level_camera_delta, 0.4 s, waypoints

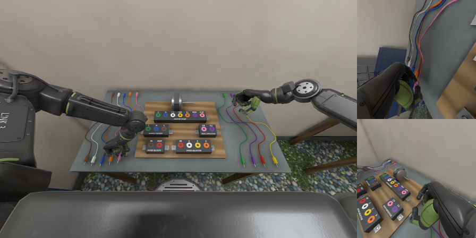R 260 431 341, -54 80 -25, -41 1 91, 11, tips 17 28 106, 18 65 107, 6 43 74, -10 40 66, -21 39 59. L -268 554 161, -6 81 -58, 98 -7 -19, 1, tips 19 -35 107, 18 -57 108, 6 -44 64, -9 -41 57, -22 -41 51. Base. Head 0 56. Camera 582, 0 83 56, 100 0 0

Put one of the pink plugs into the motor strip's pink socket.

R500500500500500500501t500500500i500500500m500500500r500500500l501500500 L515413533530510494499t500484489i502514491m500499498r499498498l500499499 B500500500 E500499
